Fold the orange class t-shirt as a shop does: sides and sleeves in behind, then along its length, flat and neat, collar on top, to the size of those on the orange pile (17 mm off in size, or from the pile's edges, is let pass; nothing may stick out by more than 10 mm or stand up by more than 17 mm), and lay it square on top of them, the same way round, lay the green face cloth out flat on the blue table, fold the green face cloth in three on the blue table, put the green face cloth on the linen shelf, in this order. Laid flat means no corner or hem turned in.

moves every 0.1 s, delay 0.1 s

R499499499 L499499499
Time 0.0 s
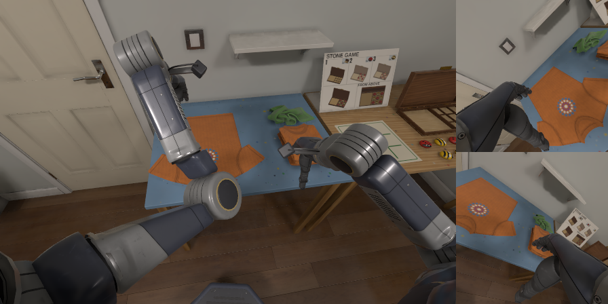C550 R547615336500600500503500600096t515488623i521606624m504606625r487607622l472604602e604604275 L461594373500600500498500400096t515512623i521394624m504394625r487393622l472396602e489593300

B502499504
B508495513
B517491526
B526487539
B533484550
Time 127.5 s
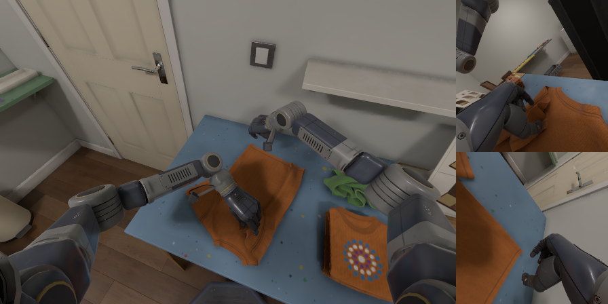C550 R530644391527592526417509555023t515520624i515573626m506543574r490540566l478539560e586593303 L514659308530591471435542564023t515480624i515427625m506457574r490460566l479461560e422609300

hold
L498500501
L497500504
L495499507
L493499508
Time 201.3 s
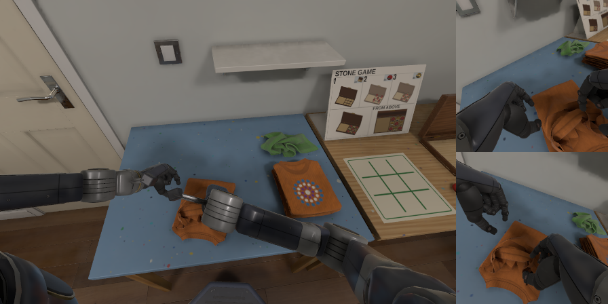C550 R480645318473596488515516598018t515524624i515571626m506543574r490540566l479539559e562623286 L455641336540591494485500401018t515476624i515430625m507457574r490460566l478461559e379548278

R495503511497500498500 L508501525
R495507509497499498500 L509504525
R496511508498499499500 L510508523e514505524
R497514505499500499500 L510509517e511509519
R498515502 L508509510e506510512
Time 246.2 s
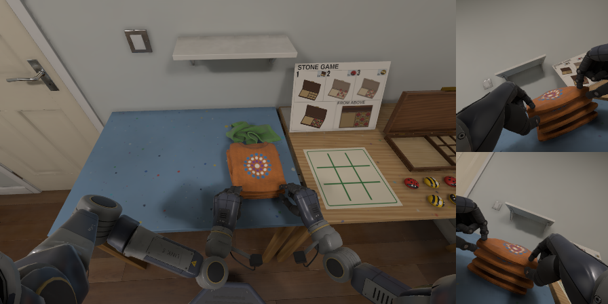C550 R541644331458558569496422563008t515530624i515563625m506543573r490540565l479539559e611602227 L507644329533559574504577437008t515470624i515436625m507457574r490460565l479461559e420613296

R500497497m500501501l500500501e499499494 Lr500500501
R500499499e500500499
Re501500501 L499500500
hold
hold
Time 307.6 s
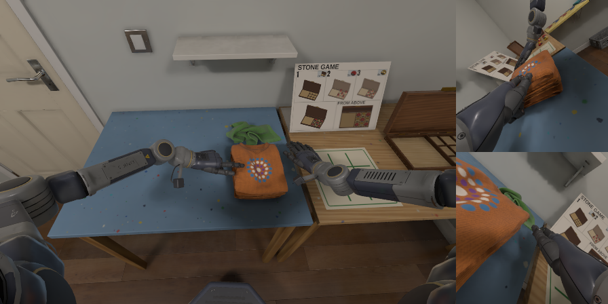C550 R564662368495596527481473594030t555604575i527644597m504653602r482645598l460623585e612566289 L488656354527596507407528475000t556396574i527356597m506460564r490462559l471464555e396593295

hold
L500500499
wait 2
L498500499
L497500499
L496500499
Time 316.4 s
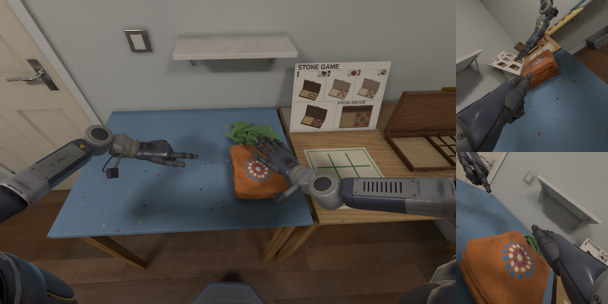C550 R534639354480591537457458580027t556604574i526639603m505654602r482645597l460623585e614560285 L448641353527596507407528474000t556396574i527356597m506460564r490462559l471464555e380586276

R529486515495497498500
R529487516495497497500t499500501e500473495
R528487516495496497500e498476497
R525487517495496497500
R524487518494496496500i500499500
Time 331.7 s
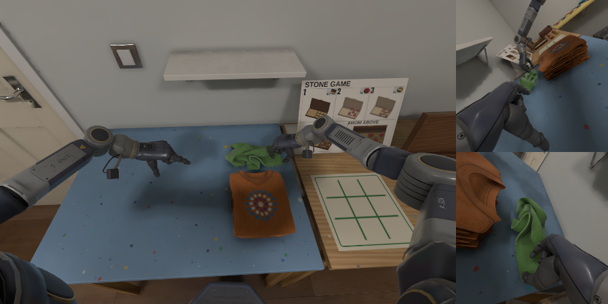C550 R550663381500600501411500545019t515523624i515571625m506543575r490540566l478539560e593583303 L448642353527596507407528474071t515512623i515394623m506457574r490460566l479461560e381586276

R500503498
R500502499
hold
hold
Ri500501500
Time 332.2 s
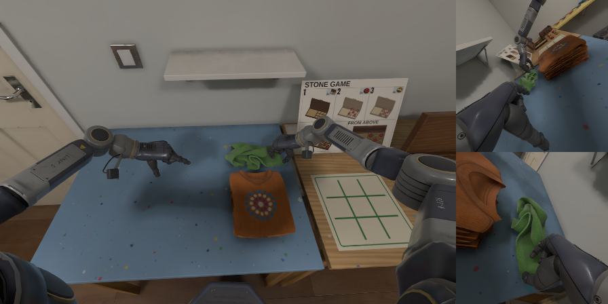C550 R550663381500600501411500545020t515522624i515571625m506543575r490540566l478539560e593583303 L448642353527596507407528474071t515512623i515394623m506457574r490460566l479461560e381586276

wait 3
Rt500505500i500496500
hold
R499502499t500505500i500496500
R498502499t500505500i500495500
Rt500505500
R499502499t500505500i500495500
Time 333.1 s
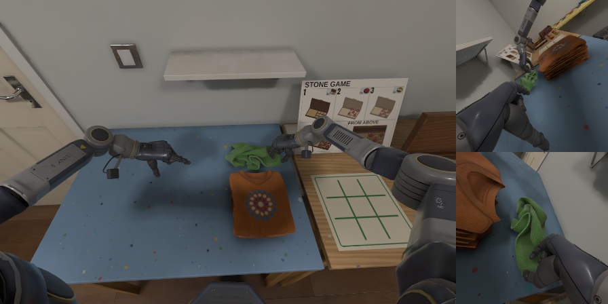C550 R549663381500600501411500545012t515528625i515566626m506543575r490540566l478539560e593583303 L448642353527596507407528474071t515512623i515394623m506457574r490460566l479461560e381586276

R499502499t500505500i500495500
R499502499t500505500i500495500
R499503499t500506500i501494500
R499502499t500506500i501494500
R499502499t500506500i501493500
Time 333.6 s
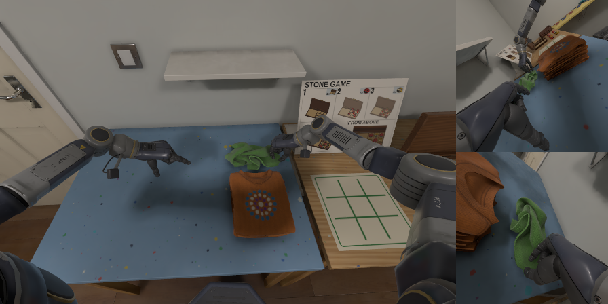C550 R548663382500600501411500545003t515534625i516560626m506543575r490540566l478539560e592583304 L448642353527596507407528474071t515512623i515394623m506457574r490460566l479461560e381586276

R499503499t500507499i501493499
R499503499t500507499i501493499
R499503499t500507499i501493499
Rt500507499
R499503498t500507500i501495499
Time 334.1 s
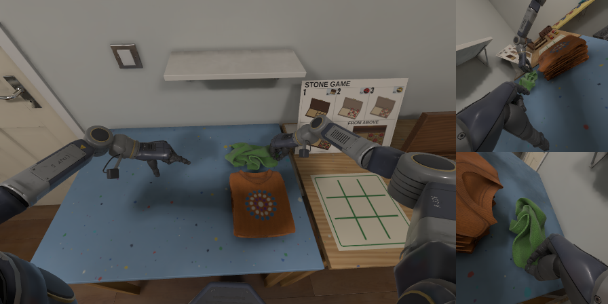C550 R548663382500600501411500545000t515540625i517552626m506543575r490540566l478539560e592583304 L448642353527596507407528474071t515512623i515394623m506457574r490460566l479461560e381586276

Ri501495498
Rt500505498i500495498m500500499
Rt501513495i502488495m500500497r500500498l501501498
Rt502518493i503483493r500500497
Rt502519493i503483493m500500497l501501497
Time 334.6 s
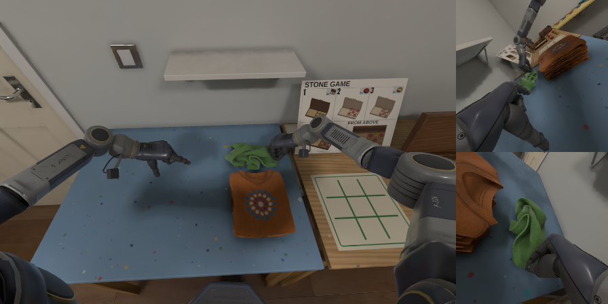C550 R547663382500600501411500545000t514541625i517550625m506544572r490540564l479539558e592583304 L448642353527596507407528474071t515512623i515394623m506457574r490460566l479461560e381586276

Rm500500497r500500497
Rm500500497r500500497l501500498
Rm500500497l500500498
Rm500500497r500500497l500500498
Rm500500497l500500498
Rm500500497r500501497l500501498
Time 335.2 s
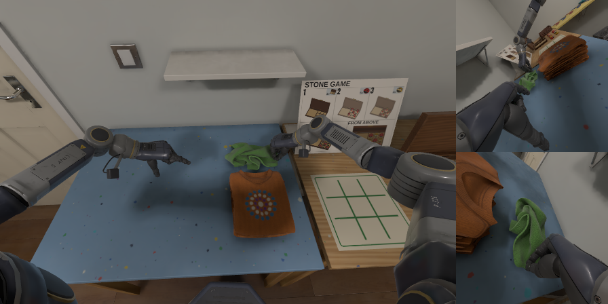C550 R547663382500600501411500545000t514541625i518550625m506544567r490540560l479540554e592583304 L448642353527596507407528474071t515512623i515394623m506457574r490460566l479461560e381586276

Rm500500497r500501497l500501498
Rl500501498
Rm500501498r500501498l500501498
hold
Rr500501499
R500499499r500502499
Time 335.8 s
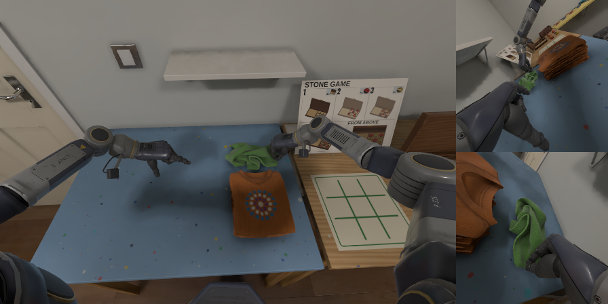C550 R547663382500600501411500545000t514541625i518550625m506545563r490542556l478542551e592583304 L448642353527596507407528474071t515512623i515394623m506457574r490460566l479461560e381586276

R500496499
R501493499
R501486498499500500500
R501481498
R502480498
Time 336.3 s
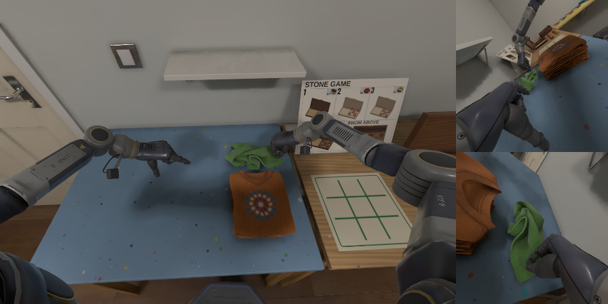C550 R547658382500600500411501545000t513542625i518550625m506545563r490543556l478542551e593580304 L448642352527596507407528474071t515512623i515394623m506457574r490460566l479461560e381586275

R502480498
R502480499t503510496i501492497r500500501e503488502
R502480499m500500502r500499502l501500501e503487501
R502481498t503511496l501499502e504489499
R502481498t503513496i501489496e503490500
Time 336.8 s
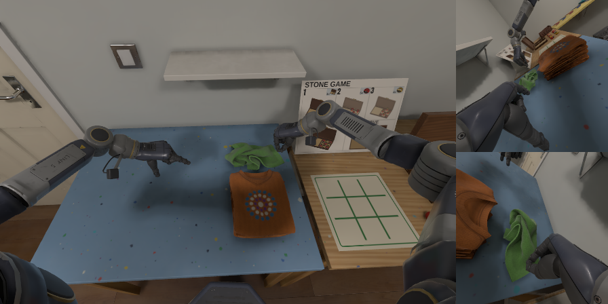C550 R549647382500600500411501545000t514541625i518551626m506545564r490542557l478541552e597573303 L448642352527596507407528474071t515512623i515394623m506457574r490460566l479461560e381586275

R502480498500499501500t502506498i500496499m500500499r499500499l500500499e502490501
R503480499t501504498i499497499m500500501r500500501l500500501
R503482499500500500500t501503499i499499500m500499503r500499503l500499502
R502484498t501504498i500499499m500499505r500499505l501499504
R502488498i501498499m500499504r500499504l501499503
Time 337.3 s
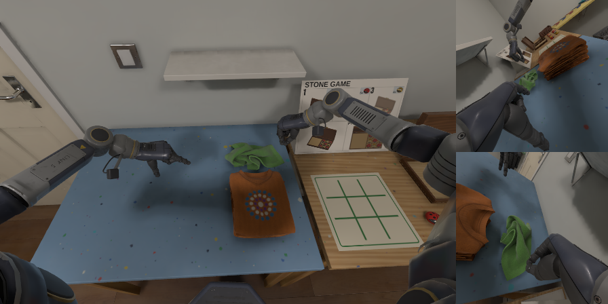C550 R550637381500600500410500544000t513540625i517551625m506544567r490541560l478540554e599568302 L448642352527596507407528474071t515512623i515394623m506457574r490460566l479461560e381586276

R502491499t501504498i500499499m500500503l501500502
Rt501503499i500502501m500500503r500499502l500500502
Rm500500503r500499502l500500502
Rt501505499r500499502
R500499498t502507498i501497499m500500501r500500501
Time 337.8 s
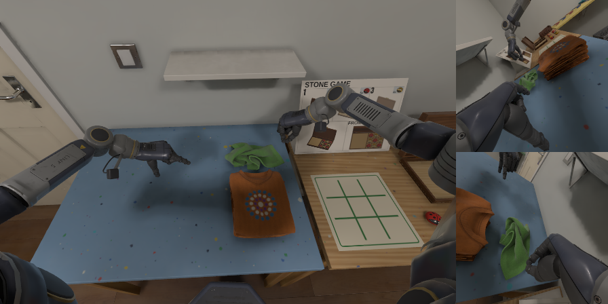C550 R550635381500600500410500544000t513539624i518551626m506543572r490540564l479540558e599567302 L448642353527596507407528474071t515512623i515394623m506457574r490460566l479461560e381586276

Rm500500498r500501498l500500499
Rt501506498m500500497l500500498
Rt501503499i499500500m500500498
Ri499501500m500500501r500500501l501500500
Rt501504499l501500501
Rt501506498i501498499m501500500r499500500
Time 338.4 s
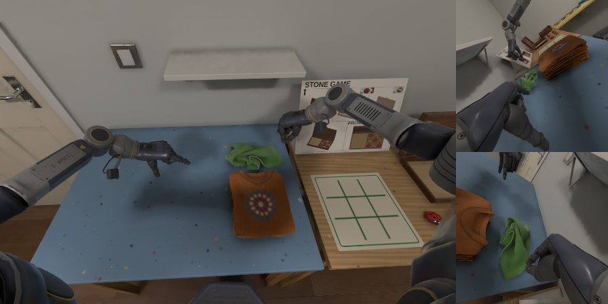C550 R550635381500600499410500544000t513539624i518550625m506543571r490541563l479540557e600566302 L448642353527596507407528474071t515512623i515394623m506457574r490460566l479461560e381586276

Rt501504499i501500500m500500499r500500499
Rt501503499i500503501
Rt500493501i499512503m499500507
Rt500477503i500532504m499504528r500500501
Rt501455501i504542501m499536551r500500502l500500501
Rt502459499i505540498m500561546l500500502
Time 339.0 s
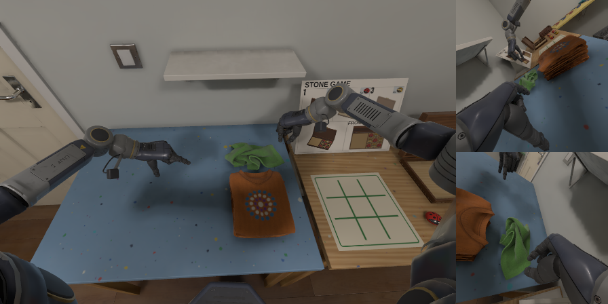C550 R550635381500600499410500544029t514519627i518577629m505548600r490541563l479540557e600566302 L448642353527596507407528474071t515512623i515394623m506457574r490460566l479461560e381586276

Rt502470496i505524496m501557525r500500502
Rt500484496i503515496m502533504
Ri502509497m501511499r500499501
Rt500497499r500499501
hold
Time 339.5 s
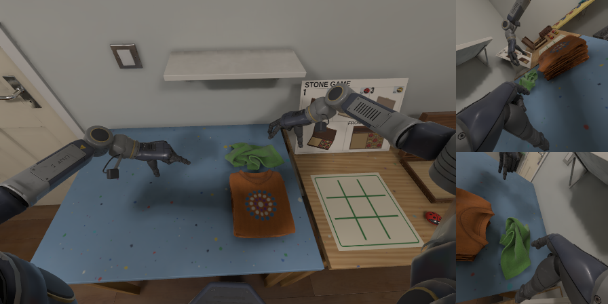C550 R550635381500600499410500544096t515487623i524603625m506606625r490540566l479540559e600566302 L448642353527596507407528474071t515512623i515394623m506457574r490460566l479461560e381586276

Ri500503499
hold
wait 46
R502499498 B500500501
R505499497500501500500 B501499504
R508499494500502500500 B501499508
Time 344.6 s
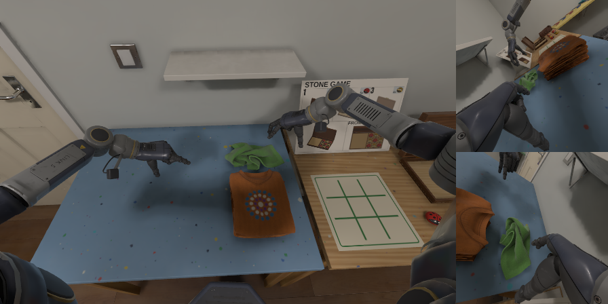C550 R551635381500600499410500544096t515487623i524605624m506606625r490540566l479540559e600566301 L448642353527596507407528474071t515512623i515394623m506457574r490460566l479461560e381586275

R511500493500503500500 B502498512
R514500491500503500500 B502498515
R516499489500503500500e511497489 B502497518
R517499488500504500500e512494487 B503497520
R518499487500504500500 B503497521
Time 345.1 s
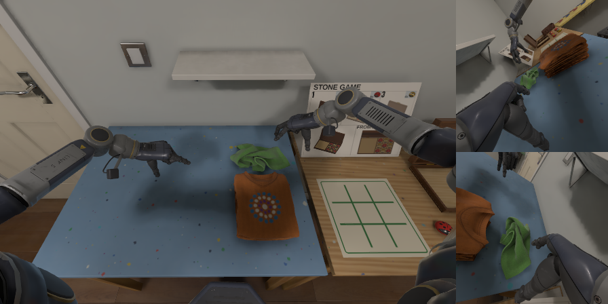C550 R558635377500600499413500550096t515487623i524605624m506606625r490540566l479540559e606565296 L448642352527596507407528474071t515512623i515394623m506457574r490460566l479461560e380586275

R519500487500504500500 B503497521
R518500487500504500500 B503497520
R516499487500504500500 B503497519
R514499488500504500500 B502497518
R512499489500503500500e507496490 B502498516
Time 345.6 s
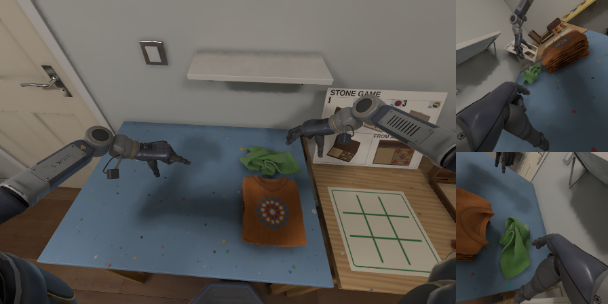C550 R567635370500600500417500556096t515487623i524605624m506606625r490540566l479540559e613564287 L448642353527596507407528474071t515512623i515394623m506457574r490460566l479461560e380586275

R510499491500502500500 B502498512
R507499494 B501499508
R504499497500501500500 B500499505
R501500497
hold
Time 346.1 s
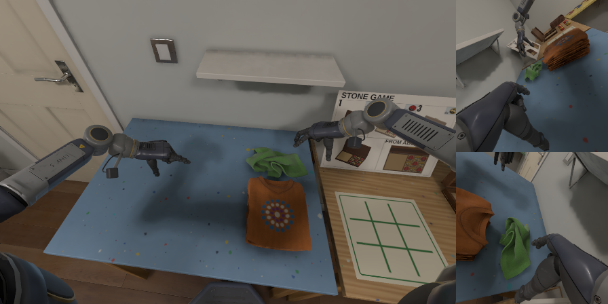C550 R571634367500600499419500559096t515487623i524605624m506606625r490540566l479540559e615562283 L448641353527596507407528474071t515512623i515394623m506457574r490460566l479461560e380585276

hold
hold
hold
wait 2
R500499498500496500500t500509502i500495501m500496500
R499500498500491500500t500517502i500488501m500488500
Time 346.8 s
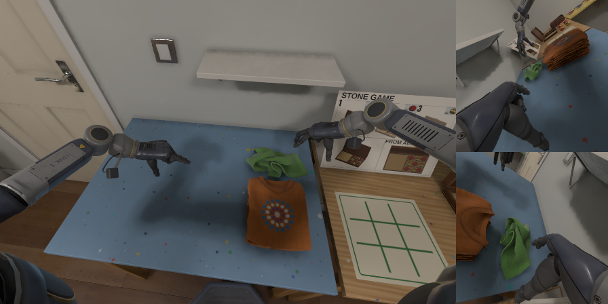C550 R571634367500600499419500558096t515488623i524605625m506606625r490540566l479540559e615563283 L448641353527596507407528474071t515512623i515394623m506457574r490460566l479461560e380585276

R498501497500486500500i500488500m500488500
R497502497500483500500t500511500m500488500
R497504497500483500500t500509499i500492499m500488500
R497505497500484500500t500510499i500488500m500488500e490506514
R497506497500485500500t500505500m500490500
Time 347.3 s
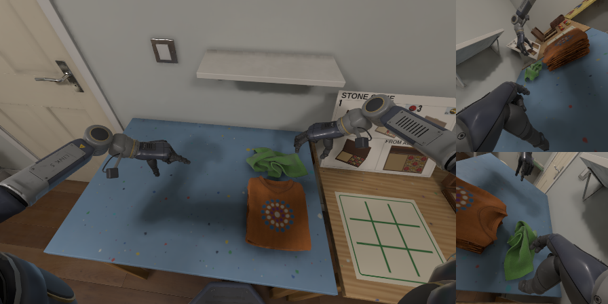C550 R570636366500600499406500533065t515508625i523588625m506587625r490540566l479540559e611568288 L448641353527596507407528474071t515512623i515394623m506457574r490460566l479461560e380585276

R498507497501487500500t500504500i500495500m500495500
R498508498501488500500m500499500
R498509498500489500500t500507500i500498500m500498500r500501499l500500499
R497511498500490500500t499500500i500499500m500499500r500501500l500499500
R497511498500491500500t500505500i500496500m500496500r500500499
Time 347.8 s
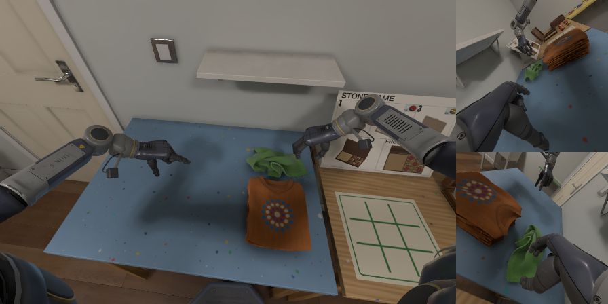C550 R569641366500600500401500510049t515516624i523580625m506580625r490540565l479540559e607572294 L448641353527596507407528474071t515512623i515394623m506457574r490460566l479461560e380585276

R497511498500493500500t500498500i501500500m500499500r500500501l500500501
R497512498500494500500
R498513498500495500500i500501500m500501500
R498513499500497500500m500501500e492504506
R498514500
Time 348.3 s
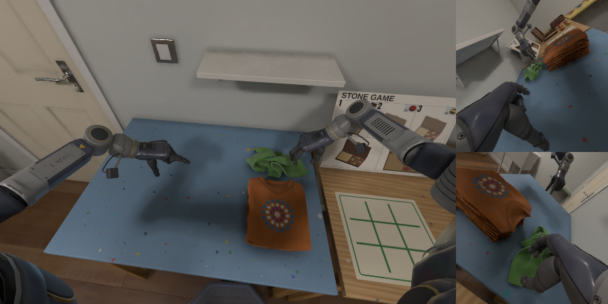C550 R567648365499600500400499498049t515515624i524579625m506579625r490540566l478539560e603576297 L448641353527596507407528474071t515512623i515394623m506457574r490460566l479461560e380586276

R497516499
R498519498
R498519499
R498516500
R499512499
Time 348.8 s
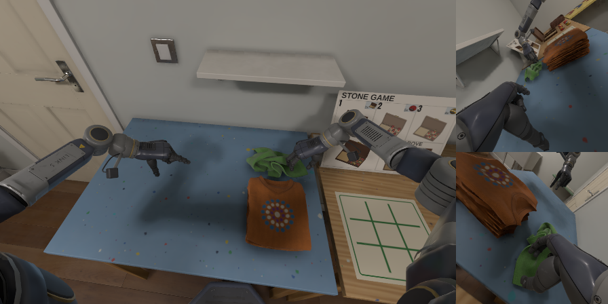C550 R566658365499600500400499497050t515514624i524579625m506579625r490540566l478539560e599581298 L448641353527596507407528474071t515512623i515394623m506457574r490460566l479461560e380585276

R500506498
R500501499
hold
hold
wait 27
R500502499
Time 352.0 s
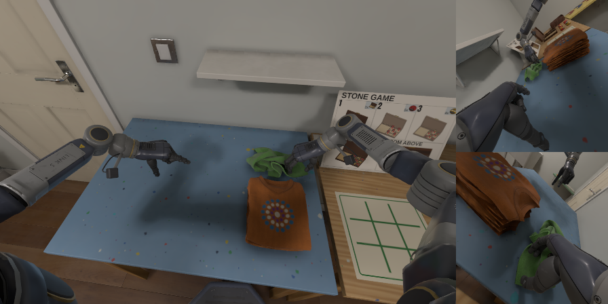C550 R566660365500600500400500498050t515514624i524579625m506579625r490540566l478539560e599582299 L448641353527596507407528474071t515512623i515394623m506457574r490460566l479461560e380585276

R499505500
hold
hold
hold
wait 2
R500501499
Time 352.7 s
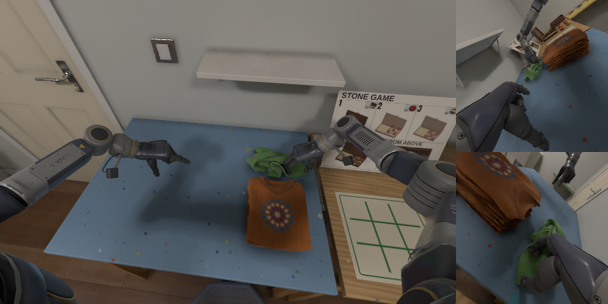C550 R566662366500600500400500498050t515514624i524579625m506579625r490540566l478539560e598583299 L448641353527596507407528474071t515512623i515394623m506457574r490460566l479461560e380585276

R500503499
R500504499
R500504499
R500505499500499499500
hold
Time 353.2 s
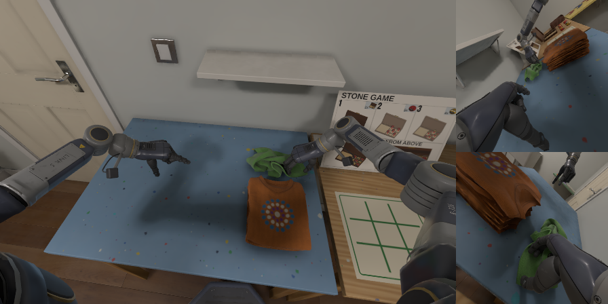C550 R566663366500600500400500497050t515514624i524579625m506579625r490540566l478539560e597584300 L448641353527596507407528474071t515512623i515394623m506457574r490460566l479461560e381586276

hold
R501504499i500501500m500501501
hold
Rt499500500m500502501
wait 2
Rt499500500m501502501
R500504498t499505500i500496500m500496500
Ri500495500m500495500
R500504498
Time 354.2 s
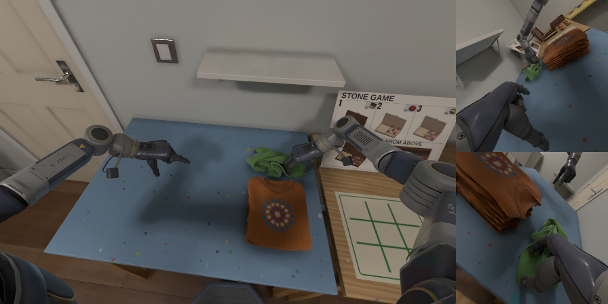C550 R566662366500600500400500497046t515516624i524577625m506577625r490540566l478539560e597584300 L448641353527596507407528474071t515512623i515394623m506457574r490460566l479461560e381586276

R500503499t500505500i500495500m500495500
R500504499i500495500m500495500
R499504498t500504500
Rt500505500i500495500m500496500
R500504498500500500500m500496500
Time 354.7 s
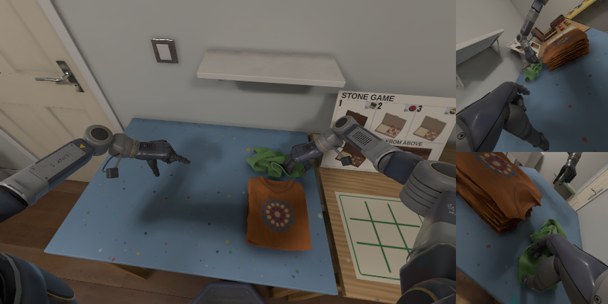C550 R565662366500600500400500497037t514519625i524572625m506571625r490540566l478539560e597584300 L448641353527596507407528474071t515512623i515394623m506457574r490460566l479461560e381586276

Rt501505500i500495500m500496500
R499504498t501506500i500495500m500496501
Ri500495500m500496501
R499504498t500506499i500495500m500496500
R499504498t500506500i500495500m500495500
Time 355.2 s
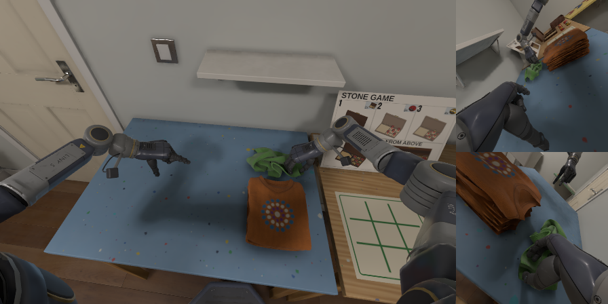C550 R565662366500600500400500497026t515524625i524566625m506565625r490540566l478539560e597584300 L448641353527596507407528474071t515512623i515394623m506457574r490460566l479461560e381586276

Rt500506500i500495500m500495500
R500504498i500495500m500495500
R500504498t500506500i500495500m500495500
R500503498t500507500i500495500m500495500
Rt500507499i500495500m500495500
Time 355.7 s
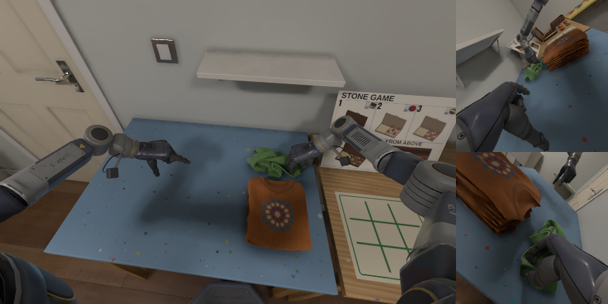C550 R564662366500600500400500497013t514530625i524559626m506558625r490540566l478539560e597584300 L448641353527596507407528474071t515512623i515394623m506457574r490460566l479461560e381586276

R500504499t501507499i500494500m500495500
Rt501507499i500494500m500495500
Ri500494500m500495500
R501504498t500502500i500493499m500494500
Rt501505499i499497499m500498499
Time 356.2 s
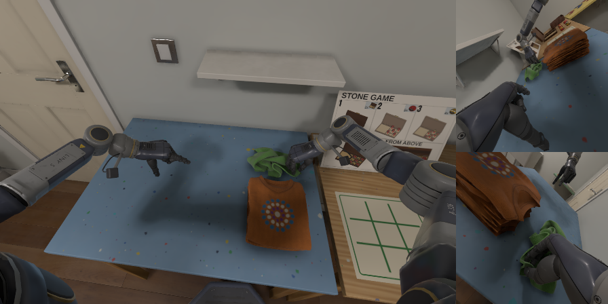C550 R564662366500600500400500497005t515532625i524552626m507553626r490540566l478539560e597584300 L448641353527596507407528474071t515512623i515394623m506457574r490460566l479461560e381585276

Rt501514496i498494497m499494497r500500498l500500499
Rt502521494i497492497m499492496r500500497l501500497
Rt503524492i498491496m499490495
Rr500500497
Rr500500497l501500498
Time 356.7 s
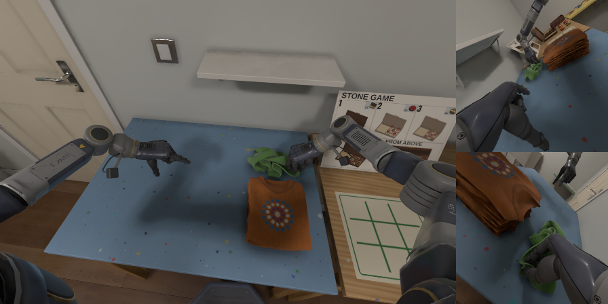C550 R564662366500600500400500497003t515533625i524549625m507552626r491540563l479539557e597584300 L448641353527596507407528474071t515512623i515394623m506457574r490460566l479461560e381586276

Rm498490495l500500498
Rt502524492r500500497l500500498
Rl500500498
Rr499500497l500501498
Rl500501498
Rr500501498l500501498
Rr500501498l500501498
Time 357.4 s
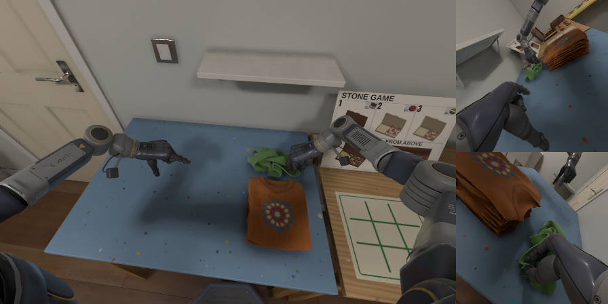C550 R564662366500600500400500497003t514533625i525549625m506552626r490540558l478540553e597584300 L448641353527596507407528474071t515512623i515394623m506457574r490460566l479461560e381586276

Re496511498
Rr500501499l500501499e495519495
Rr500502499e494520495
Re493518495
Re491518497
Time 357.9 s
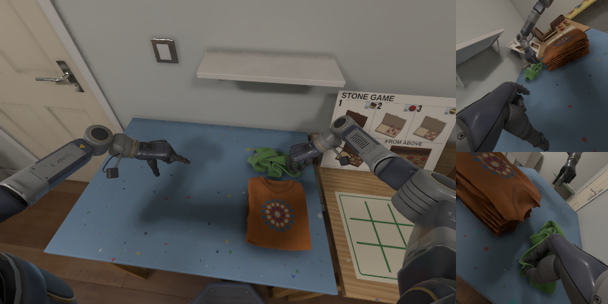C550 R564662366500600500400500497003t514533625i525549625m506552626r490543556l478542551e596591298 L448641353527596507407528474071t515512623i515394623m506457574r490460566l479461560e381586276

Re490518497
Re489517498
Re487516499
Re486515499
Re486514500
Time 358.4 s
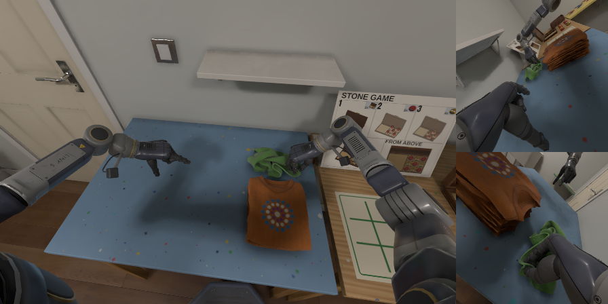C550 R564662366500600500400500497003t514533625i525549625m506552626r490543556l478542551e591600296 L448641353527596507407528475071t515512623i515394623m506457574r490460566l479461560e381586276

Re486514500
Re485513501
Re484511502
Re484509502
Re484508503
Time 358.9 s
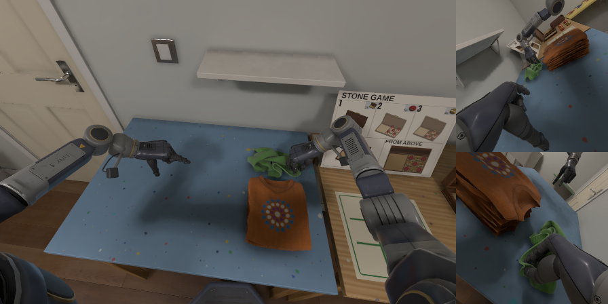C550 R564662366500600500400500497003t514533625i525549625m506552626r490543556l478542551e583606296 L448641353527596507407528474071t515512623i515394623m506457574r490460566l479461560e381585276

Re483507503
Re483506504
Re484505504
Re484504504
Re483503505
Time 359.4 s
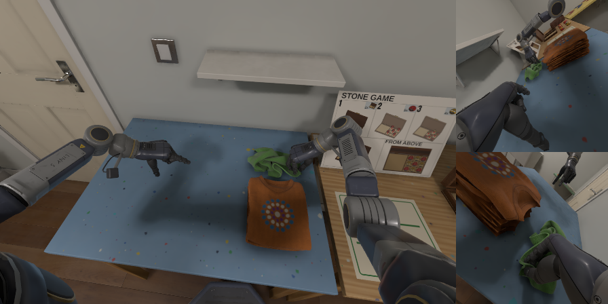C550 R564662366500600500400500497003t514533625i525549625m506552626r490543556l478542551e575610297 L448641353527596507407528474071t515512623i515394623m506457574r490460566l479461560e381586276

Re483502505
Re484501506
Re484499506
R501504498e485499505
R499506492501500499500e486508496
